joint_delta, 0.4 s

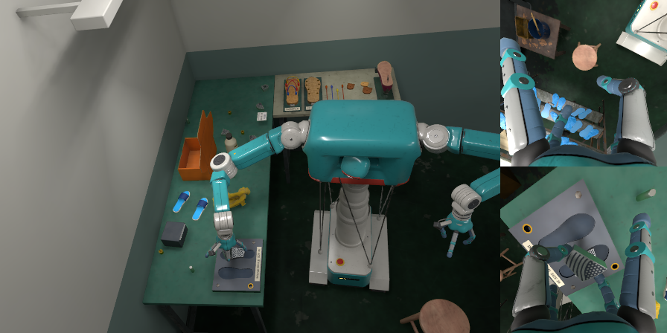R joints 32 71 -21 92 -112 92 -3, 471 -515 120, 13 -9 -99, -93 -36 -9, 47, tips 0 -31 122, 85 0 117, 0 29 122, -76 0 122. L joints 65 93 -62 136 -96 78 -50, 361 349 187, 19 4 -98, -35 -93 -11, 56, tips 0 35 123, 96 0 109, 0 -35 123, -93 0 111. Torso joints 391. Base. Camera 1170 -85 1598, -60 -21 -77, -17 98 -14

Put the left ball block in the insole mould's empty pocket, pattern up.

R602376436256476501528485t500522491i500500500m500469484r500500500 L500501500500500500500499i500500501m500500500r496500496 B500500500
